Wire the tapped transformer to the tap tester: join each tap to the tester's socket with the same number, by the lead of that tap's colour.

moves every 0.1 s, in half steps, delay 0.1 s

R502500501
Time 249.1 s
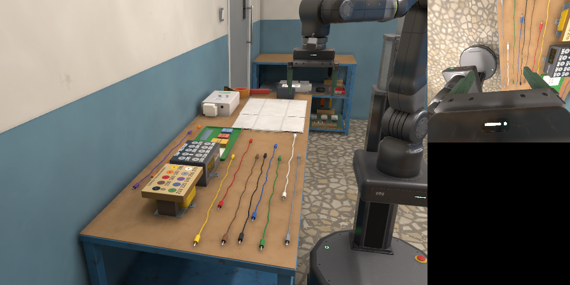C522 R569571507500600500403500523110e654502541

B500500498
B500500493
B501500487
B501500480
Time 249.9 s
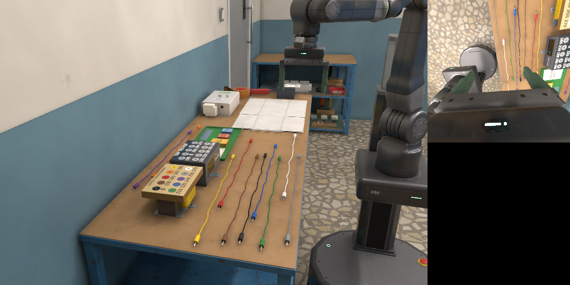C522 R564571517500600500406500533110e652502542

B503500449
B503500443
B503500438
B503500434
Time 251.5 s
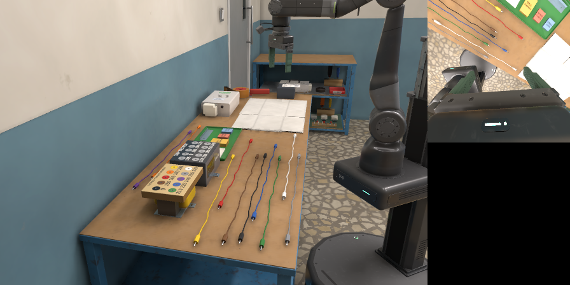C522 R562571605500600500463500593110e639502555

B504499421
B504500423
B503500426
B503500430
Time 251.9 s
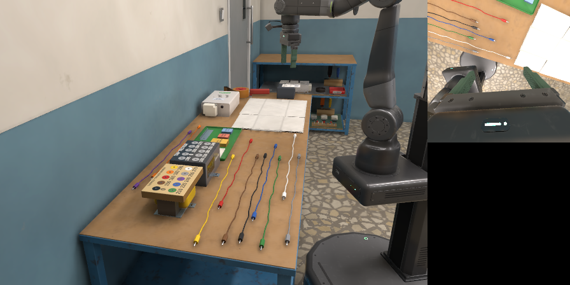C522 R577571630500600500489500599110e637502560

B503500435
B504500439
B503500444
B503500449
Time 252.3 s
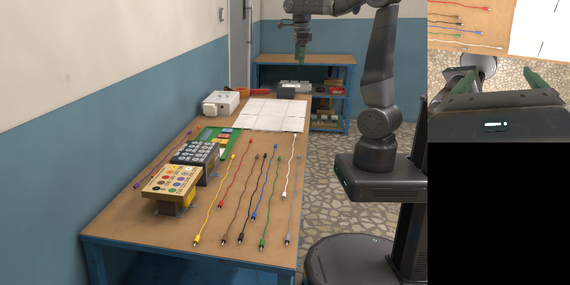C522 R591571645500600500508500600110e637502565

B502500455
B502500461
B502500468
B501500474
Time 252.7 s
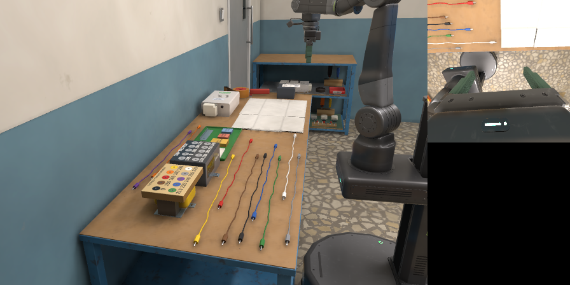C522 R601571652500600500520500598110e638502568

B501500480
B501500487
B500500494
hold
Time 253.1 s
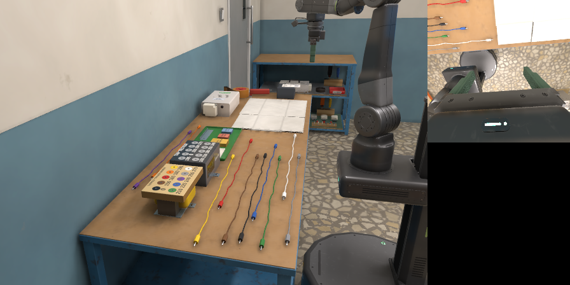C522 R607571656500600500526500596110e638502569

hold
hold
hold
E510500
E534500
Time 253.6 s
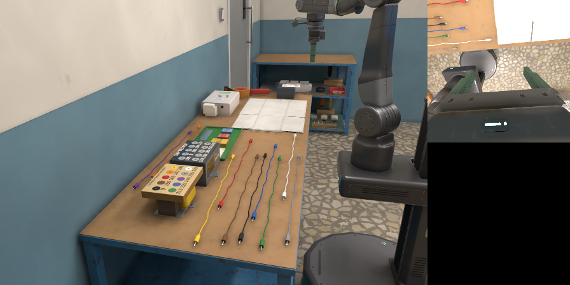C522 R607571656500600500526500596110e638502569

E567500
E600500
E626500
E642499
